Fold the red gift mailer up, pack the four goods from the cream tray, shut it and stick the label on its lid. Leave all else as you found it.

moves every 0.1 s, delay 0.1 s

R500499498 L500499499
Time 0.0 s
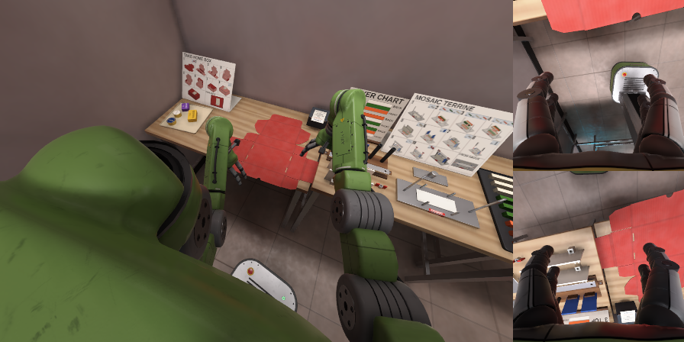C555 R565636361500600500418500557126t518426647i518574647m482574647r482426647e556589285 L469658359500600500582500443126t518574647i518426647m482426647r482574647e466614284 E535556

E490501
E464502
E431503
E404505
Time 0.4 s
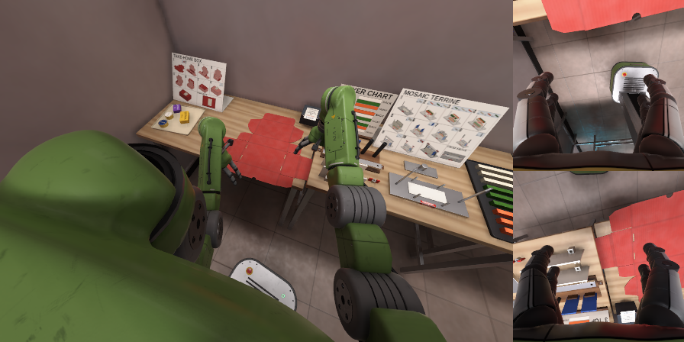C556 R554636365500600500414500550126t518426647i518574647m482574647r482426647e551589290 L458658357500600500587500450126t518574647i518426647m482426647r482574647e462614282 E530556

E392505
L501499498 E401505
E430504
hold
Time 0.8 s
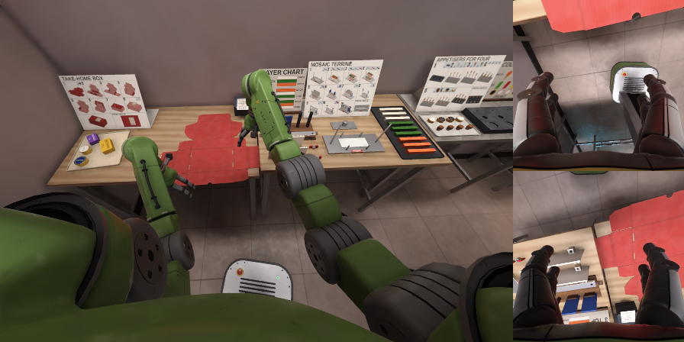C557 R494635377500600500400500509126t518426647i518574647m482574647r482426647e523588307 L411657328500600500600500491126t518574647i518426647m482426647r482574647e445614262 E505557

hold
hold
hold
hold
hold
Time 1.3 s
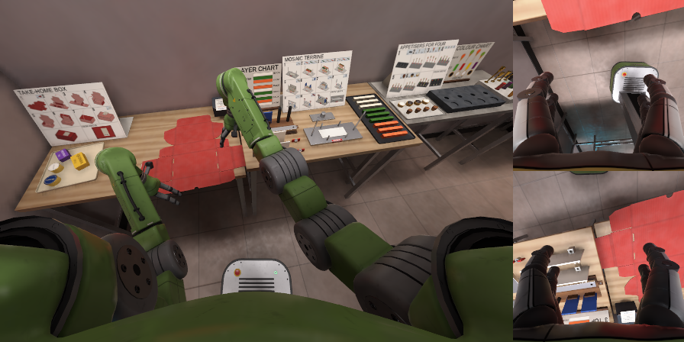C557 R481635376500600500400500500126t518426647i518574647m482574647r482426647e516588309 L403657320500600500600500500126t518574647i518426647m482426647r482574647e443614257 E500557

hold
B501502501
B502507502
B505514503
B507522505
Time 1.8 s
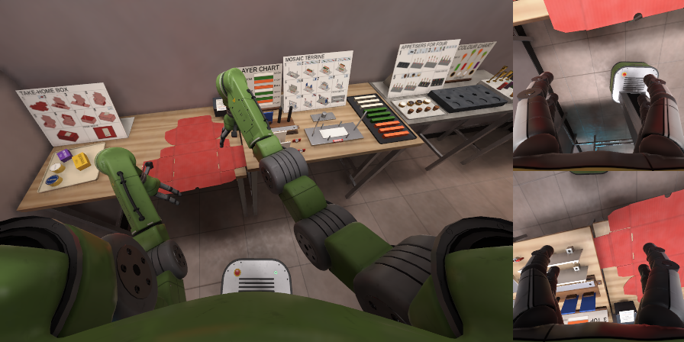C557 R481635376500600500400500500126t518426647i518574647m482574647r482426647e516588309 L402657320500600500600500500126t518574647i518426647m482426647r482574647e443614257 E500557

B509529508
B511535510
B514540511
L499500499 B515546512
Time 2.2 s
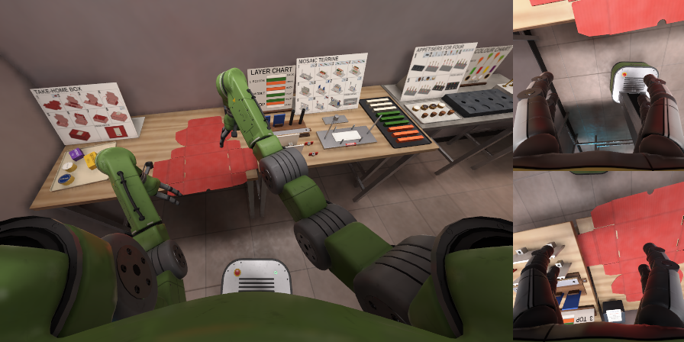C557 R481635376500600500400500500126t518426647i518574647m482574647r482426647e518588308 L403657320500600500600500500126t518574647i518426647m482426647r482574647e445614257 E500557

B516550513
B517553514
B518556515
B518559516
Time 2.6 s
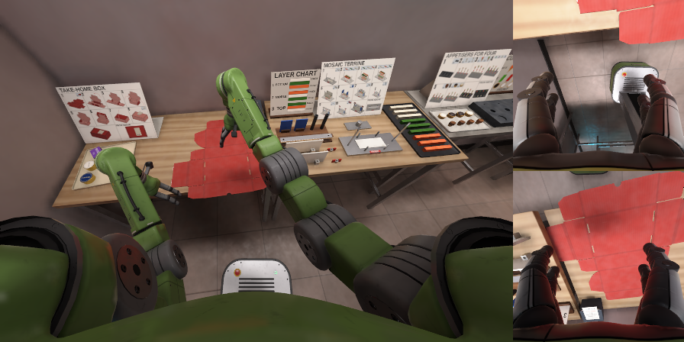C557 R481635376500600500400500500126t518426647i518574647m482574647r482426647e516588309 L402657320500600500600500500126t518574647i518426647m482426647r482574647e443614257 E500557

B519560516
B519560516
B519559516
B518557515
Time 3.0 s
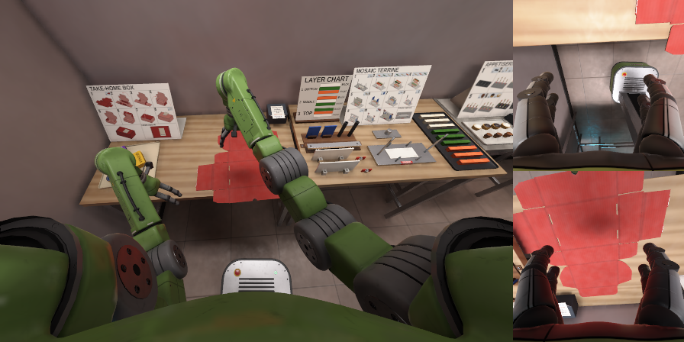C557 R481635376500600500400500500126t518426647i518574647m482574647r482426647e520588307 L403657320500600500600500500126t518574647i518426647m482426647r482574647e447614256 E500557

B517554515
B516551514
B516548513
B514543511
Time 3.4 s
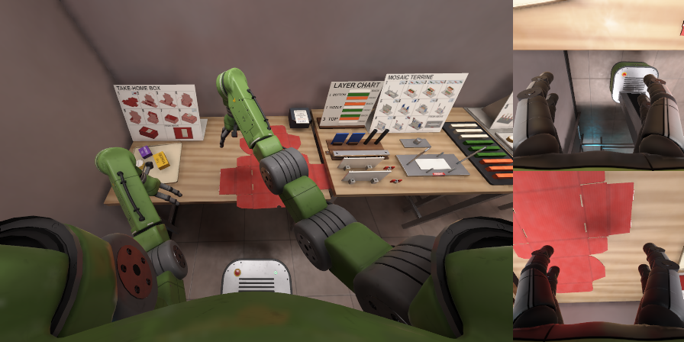C557 R482635376500600500400500500126t518426647i518574647m482574647r482426647e517588309 L403657320500600500600500500126t518574647i518426647m482426647r482574647e444614257 E500557

B512537510
B510530508
B508524506
B506517505
